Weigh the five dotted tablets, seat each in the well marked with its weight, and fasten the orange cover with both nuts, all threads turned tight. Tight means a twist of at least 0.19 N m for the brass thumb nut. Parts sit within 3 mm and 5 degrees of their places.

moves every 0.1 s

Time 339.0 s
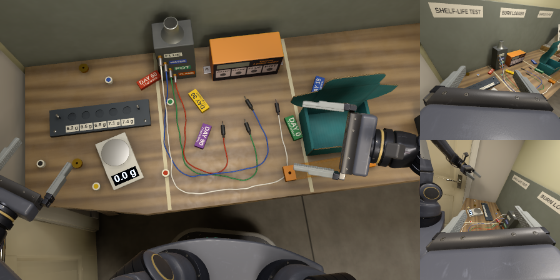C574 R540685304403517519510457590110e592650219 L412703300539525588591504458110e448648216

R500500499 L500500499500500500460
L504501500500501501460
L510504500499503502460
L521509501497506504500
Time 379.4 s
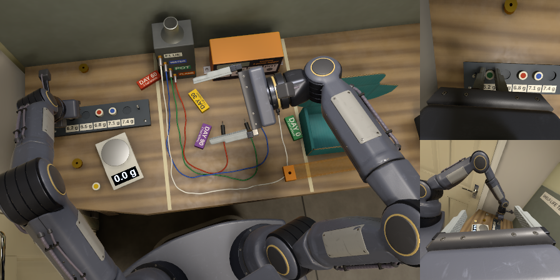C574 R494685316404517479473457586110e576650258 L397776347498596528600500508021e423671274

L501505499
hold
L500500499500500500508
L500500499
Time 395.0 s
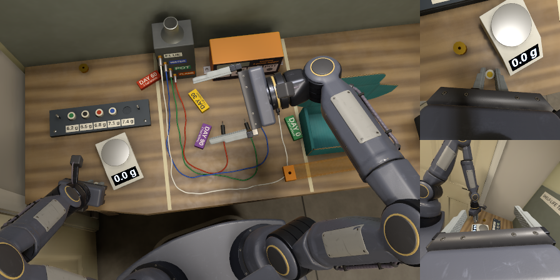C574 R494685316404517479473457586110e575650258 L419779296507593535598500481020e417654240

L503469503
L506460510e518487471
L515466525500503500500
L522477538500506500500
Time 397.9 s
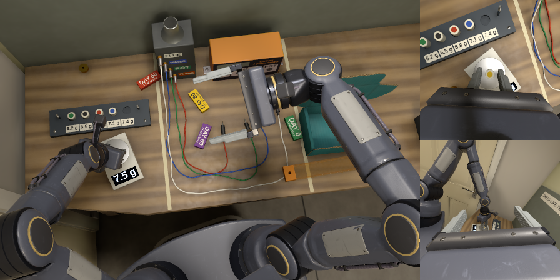C574 R494685316404517479473457586110e576650258 L432772319511593534595500468035e425655252

hold
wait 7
L500500499500500500483
hold
hold
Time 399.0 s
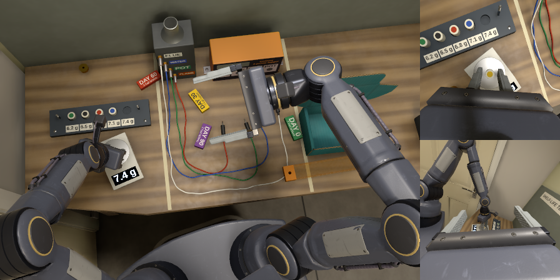C574 R494685316404517479473457586110e576650258 L432773319511593534595500468034e425655252

hold
hold
hold
R502502498500500499460 L500496499
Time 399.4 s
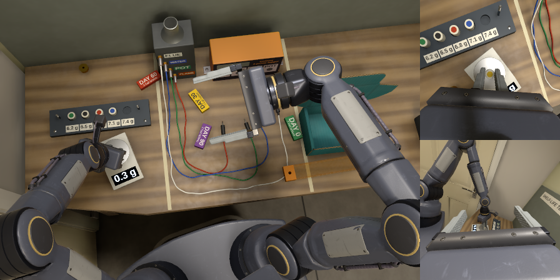C574 R494685316404517479473457586110e576650258 L432773319511593534595500468021e425655252

R507507497500501497460 L500491499
R516515496500503494460 L501486505
R527527494499504489500 L503483516500499500500
R536536492499505485460 L505485529500497500500
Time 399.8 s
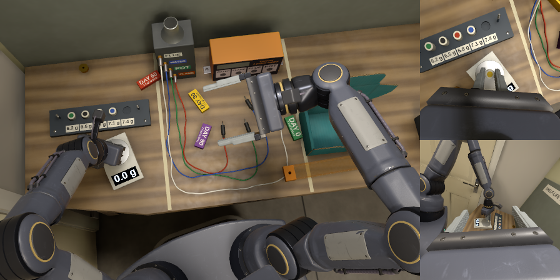C574 R498689315404523481473459587100e577650254 L432769320511593534595500468021e427654250

R541541491499506483460 L507490541500496500500
R541542490498506483470 L508497547500496500500
R542542490498506482500 L509501549500496500500e512516535
R542541490499506482500 L508507544501496500500
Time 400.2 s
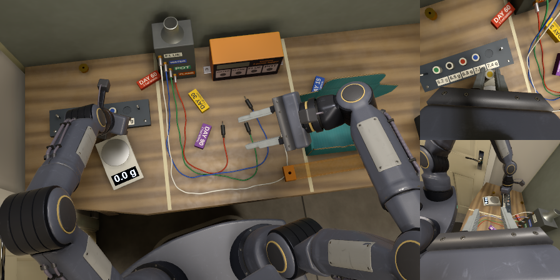C574 R518709311413548490472469591048e579651245 L436766341509594534597500474021e433659263

R543542490499506482500 L506515534501497500500
R543542490498506482500 L504520521
R543542490498506482500 L501518509
R543541490499505483500 L500511501
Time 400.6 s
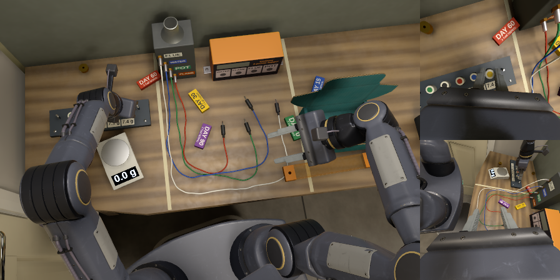C574 R536727308427568496474478594048e577652240 L438773352508594534597500477021e435665273

R544542489499505483500 L499506499
R543542490499506483500
R542543491498506484500
R540544493498506484500 L500499499
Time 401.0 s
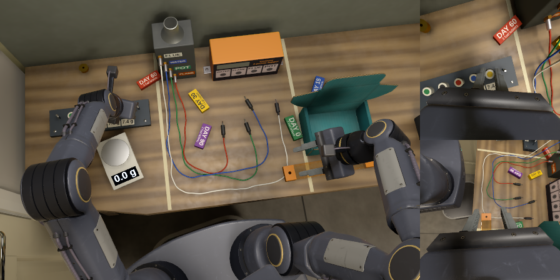C574 R553743304442582500477484596048e575650242 L437775352508593535597500477021e435666274

R536547496499506482500
R531548499499505484500
R522547502499503489500
R514541504500502494500
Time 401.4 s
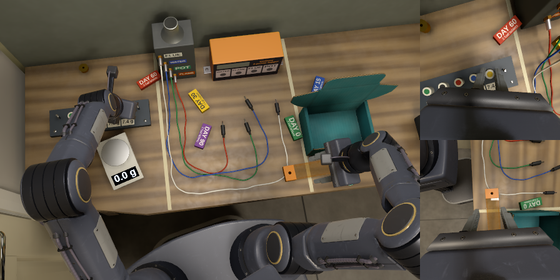C574 R568766304463593501482491598048e574649257 L437775352508593535597500477021e435666274

R507531504
R502519504
R500509502
R499503501
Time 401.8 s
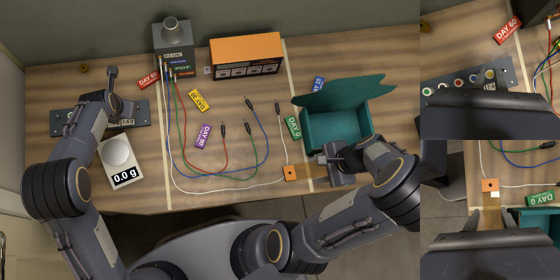C574 R570775305465594502482491598048e573651271 L437775352508593535597500477021e435666274

hold
hold
R500499499
hold
L500501499
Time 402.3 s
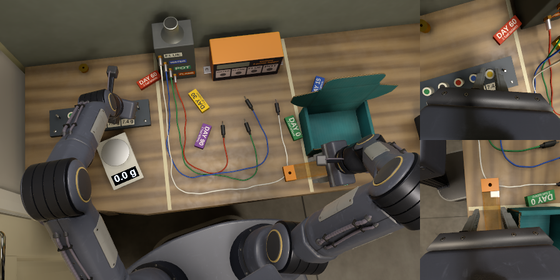C574 R570776306465594502483491598048e573651272 L437775352508593535597500477021e435666274

L500504499
R499501500 L499506499
R499505502 L499506499
R499508503 L500505499
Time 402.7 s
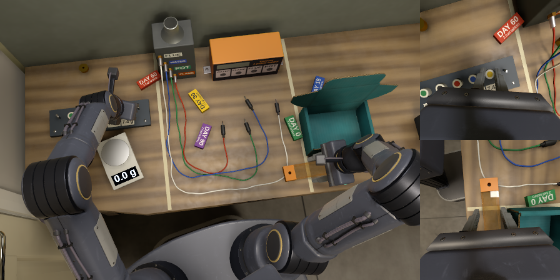C574 R570777306465594502483491598048e573652273 L437777352508593535597500477021e435667275

R499509501
R499508499
hold
hold
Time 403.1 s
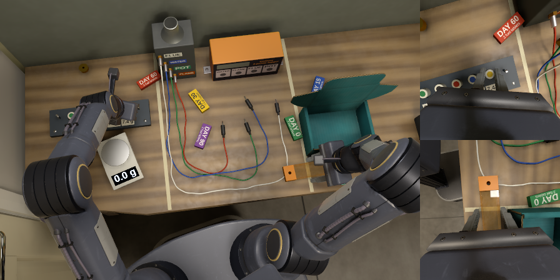C574 R569780307465594502482491598048e574653278 L437778352508593535597500477021e435668276

hold
R500499499500501500487 L500500499500499500508
hold
hold
hold
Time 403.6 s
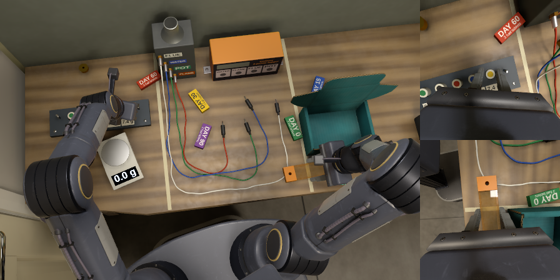C574 R569780307465594502483491598042e574653278 L437778352508593535598500478028e435668276

hold
hold
R500496499 L500497499
R500490497 L500490499
R500478494 L497480495
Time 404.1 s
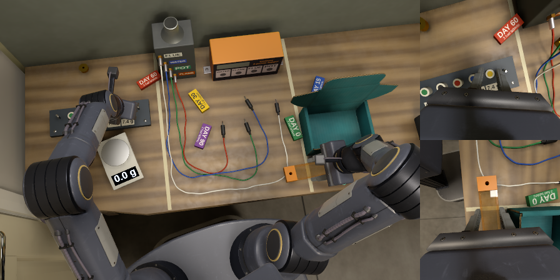C574 R570777306465594502484491598042e574653276 L437775352508593535597500478029e435667275

R500463490 L490470488502501499500
R498453491500499500500 L481469476502501499517
R492451495 L471479465503501499500
R480458501 L466489459503502499500
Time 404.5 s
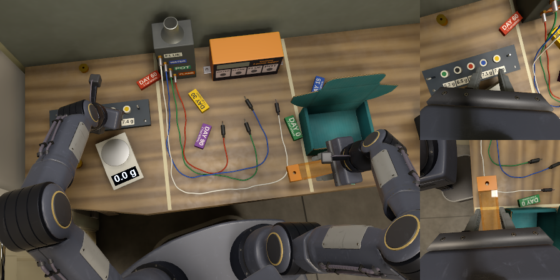C574 R567758304465594502483491598042e574649250 L428765340510592538597500476044e430659263

R462471507 L462495456504502499500
R450485512500501500500 L464500456503502499500
R445492515500501500500 L464504456503502499500
R445494515 L466509458504502499500
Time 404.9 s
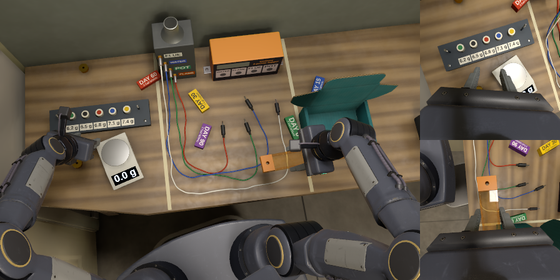C574 R547752309466594502483492598041e576650244 L413765322512590542596500473046e417656246

R443495514 L469518462504501499500
R445496514 L478523472503501499500
R444497515 L486523483502501499500
R444497515500501501500 L493517492
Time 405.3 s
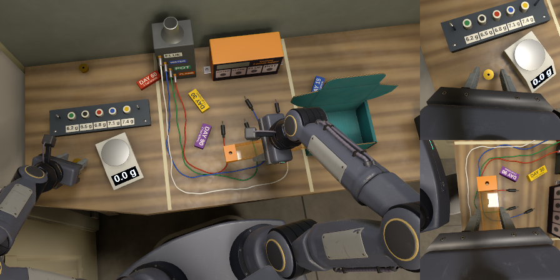C574 R526751314466594502483491598041e575650256 L405774312514588546596499472046e406660239

R444498515 L498509496501501500500
R445498515 L501503498
R445499514
R444500515
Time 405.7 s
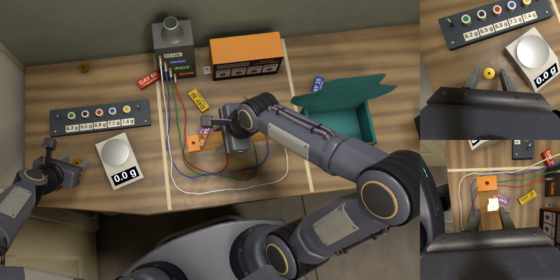C574 R502750320465594502484492598041e568650273 L405776311514587546596500471046e404661239

R445501515500501500500 L500499499
R445502514
R446502514
R444503515
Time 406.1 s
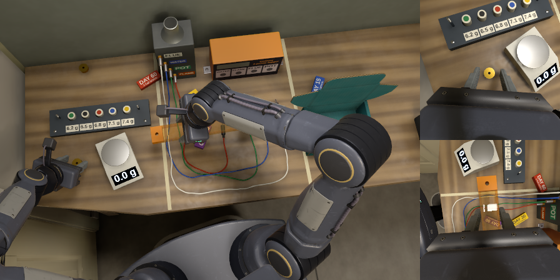C574 R476751327466594502485492599041e553653288 L405776311514587546596500471046e404661239

R445504515501501501500
R446505515
R446505515
R446506515
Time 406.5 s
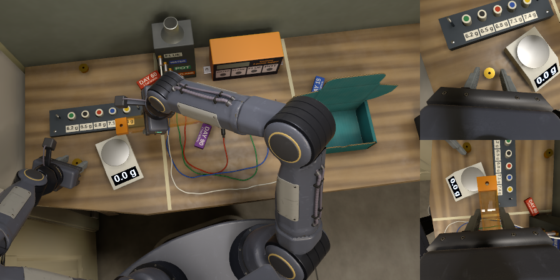C574 R452753333465594503486492599041e535658297 L405776311514587546596500471046e404661238

R446507515
R447508515
R447507515
R447507515500501500500
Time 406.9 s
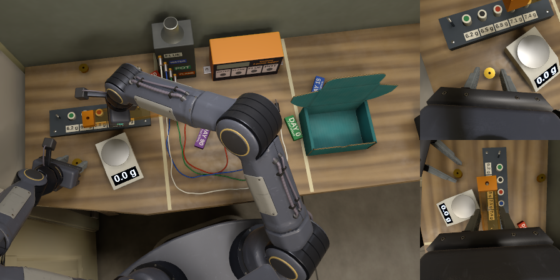C574 R429756339465594503486492599041e515668302 L405776311514587546596500471046e404661238

R446508515
R447510514
R453513513501500501500
R464515511
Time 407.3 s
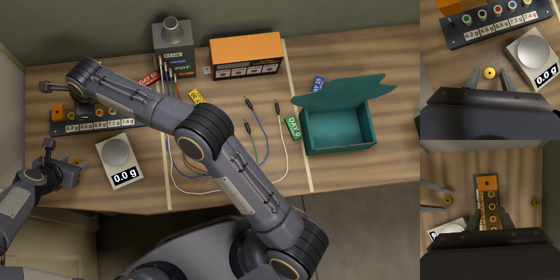C574 R409761344465594503486492599041e496686305 L404776311514587546596500471046e404661238

R482517506
R496514502
R501508500
R502503500
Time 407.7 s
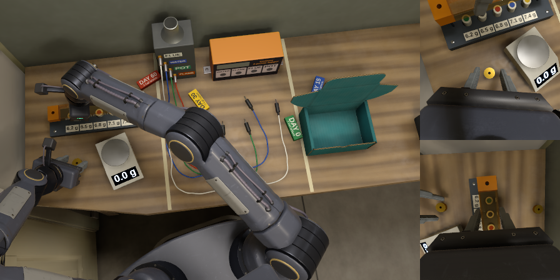C574 R404767346465594503487492599041e491693305 L405776311514587546596500471046e404661238

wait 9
R501499499
hold
hold
hold
hold
hold
R503498499 L502499500
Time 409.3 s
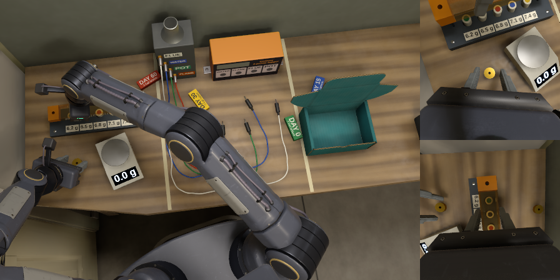C574 R404767346465594503487492599041e491693305 L405776311514587546596500471046e404661238

hold
R502498499
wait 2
R502500499500501500500
R502502500500502500500
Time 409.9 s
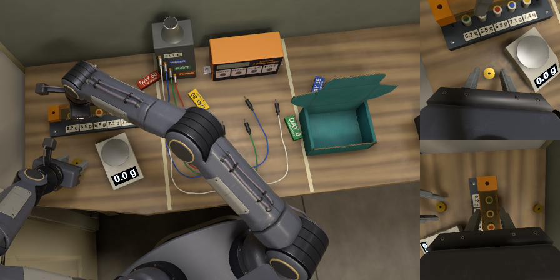C574 R404767346465594503487491599041e491693305 L405776311514587546596500471046e404661239

R501503500500502500500
R501504499
R501504499
R501504499
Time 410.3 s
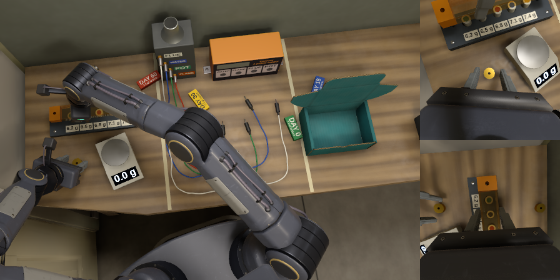C574 R404769346465594504489492599041e491693305 L405776311514587546596500471046e404661239

R501504500
R502504500
R502503499
hold
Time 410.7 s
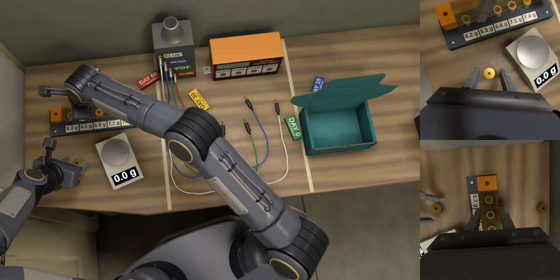C574 R404771346465594504489492599041e490694306 L405776311514587546596500471046e404661239

R501499499
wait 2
R501499500
R501500500
R502502500
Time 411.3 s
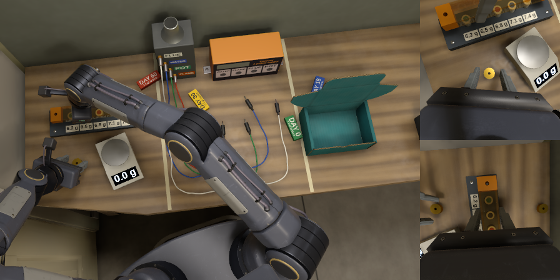C574 R404772346465594504489492599041e490695306 L405776311514587546596500471046e404661239

R502504500
R501505499
R501505499
R501505499
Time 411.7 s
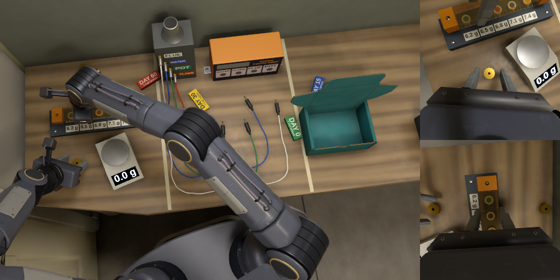C574 R404774346465594504489492599041e490696306 L405776311514587546596500471046e404661239

R502504500
R502504500
R502504500
R501504499
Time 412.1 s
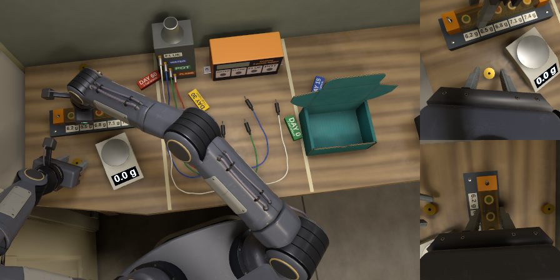C574 R404776346465593504489492599042e490697306 L405776311514587546596500471046e404661239

hold
R501499499
hold
hold
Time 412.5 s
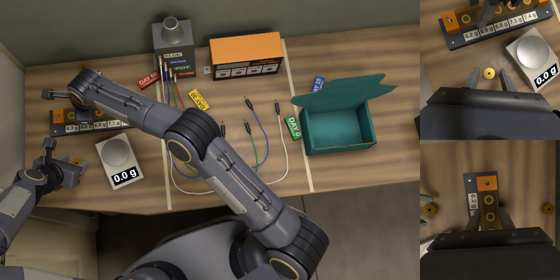C574 R404776346465593504489491599041e489697306 L405776311514587546596500471046e404661239

hold
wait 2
L501503499
L500507499
L500509499
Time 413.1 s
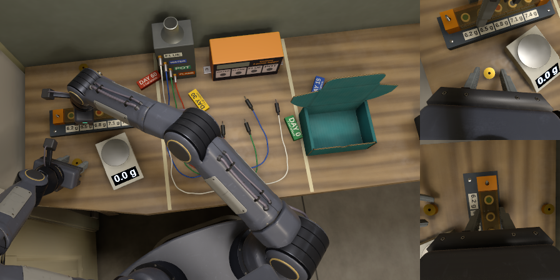C574 R404776346465593504489492599041e489697306 L405778311514587546596500471046e403662239

L501508500
R502499499 L501505499
hold
hold
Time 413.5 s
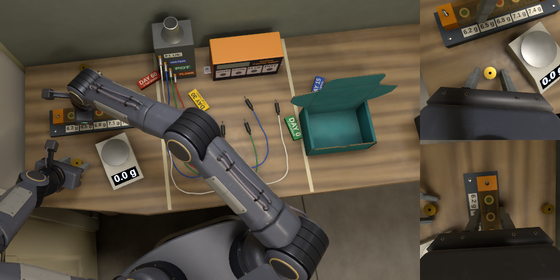C574 R404776346465593504489492599041e490697306 L404780311514587546596500471046e401664240

R501499499500500500514 L502499500500500500476
hold
L501499500
hold
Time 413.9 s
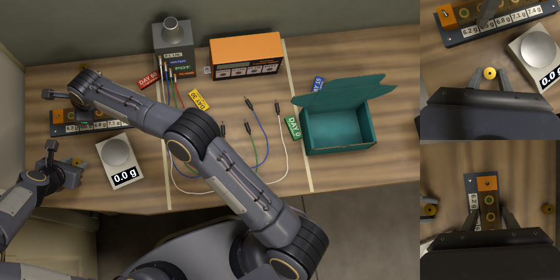C574 R404776346465593504489492599055e490697306 L405780311514587546596499471029e401664240

hold
L501499499
R502498500
R502493500 L501499499500500500494
R502485499
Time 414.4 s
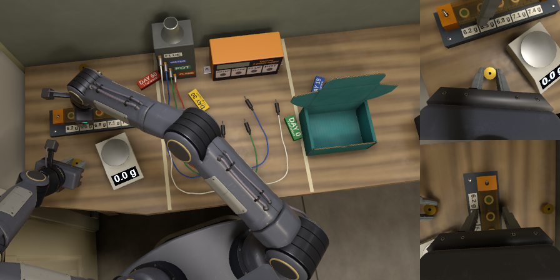C574 R404776346465594504489492599055e490696306 L405780311515587546596499471027e401664240

R503471498
R507460498500501500500
R518456497500503500500
R531461495500506501486 L501498500
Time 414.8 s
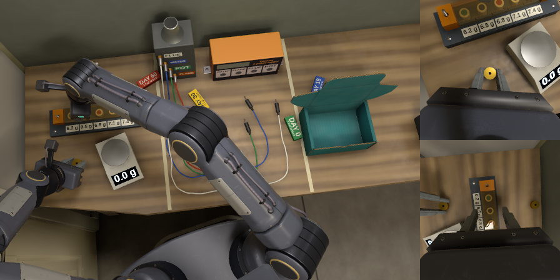C574 R407761346465593505491491599055e494687304 L404780311515587546596499471027e401664240

R543469493499508501500 L501492500
R550479492498510501500 L502484500
R553488492498511502500 L505472503
R555493492499512502500 L511464509
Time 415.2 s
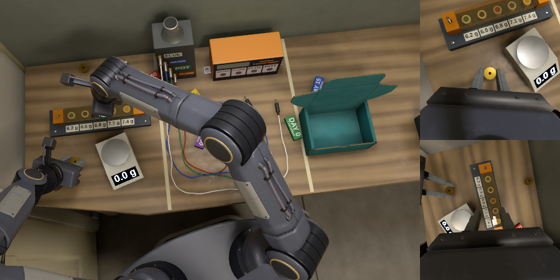C574 R427751343463593508505493600041e511668299 L405774312515587546596499471027e406660238

R555496492499512501500 L523468520
R554497492498511501500 L533479530
R554498492498511502500e540481488 L538488536
R554499492499510502500e540483487 L540492537
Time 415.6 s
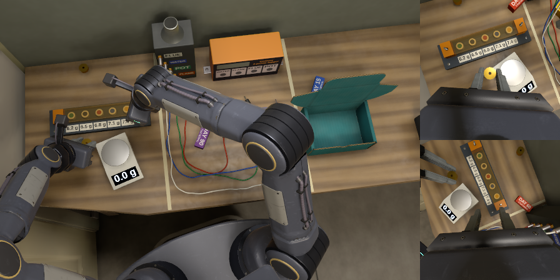C574 R450750340462592513522495597041e528657293 L417764324515588546596499471027e416656243

R554499491499509501500e538485485 L541493537
R555500491499509501500 L541494537
R555501491499509501500 L541495537501501500500
R553501492498509501500 L539496536
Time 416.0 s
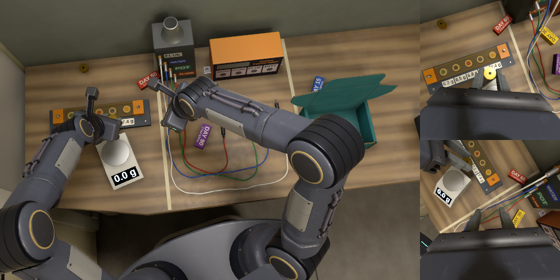C574 R473750337462591517535497594041e545652286 L434762340515588546596499471027e427657256

R551501492498508501500 L537501535
R546502493499507501500 L532506530
R533502494500505500500 L519511516
R521500496500503500500 L506513505
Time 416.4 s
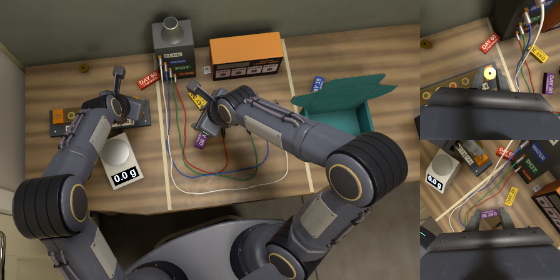C574 R492751335462591520545499589041e557650279 L446765352515587546596500471027e436660267

R511500497 L500510499
R505500498 L499505498500500500500
L500501499
R501499499500501500500
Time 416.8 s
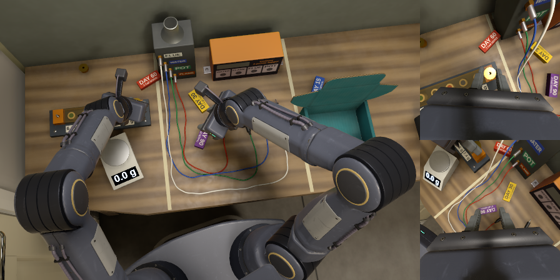C574 R495751334462591520546500589041e559649278 L447768352515587546596500471027e436662269

L500499499
hold
hold
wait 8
R499500499 L499499499
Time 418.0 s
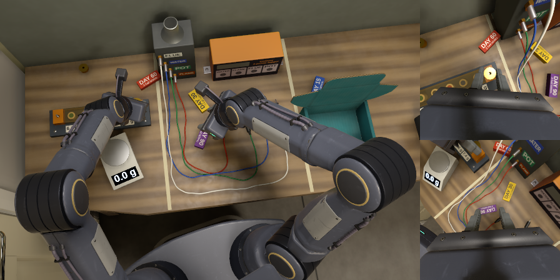C574 R495751334463591520547500588041e559649277 L446768352515587546596500471027e436662269

hold
R499499499
hold
hold
L500500499
